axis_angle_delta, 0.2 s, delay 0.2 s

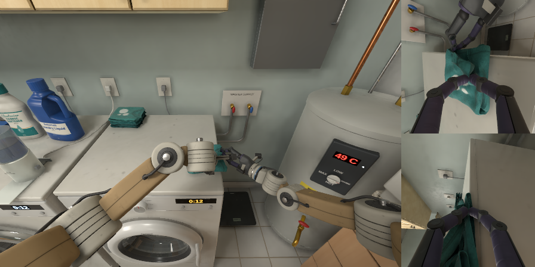R 640 -136 5, 79 61 -8, -1 -12 -99, 0, tips 0 -8 148, 0 8 148. L 541 -67 60, 66 -20 -72, -74 -6 -67, 0, tips 0 10 144, 0 -6 144. Base. Head -3 36. Camera 114 -6 492, 81 -4 -59, -5 -100 0

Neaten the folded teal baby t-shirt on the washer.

right position: -0.2 -0.1 0.6; gripper: 0.0; thumb: 0.0 2.4 -1.3; index: 0.0 -3.2 -2.0
left position: 0.0 0.0 0.0; thumb: 0.0 -1.6 -0.8; index: 0.0 2.2 -1.2
base: 0.0 0.0 0.0
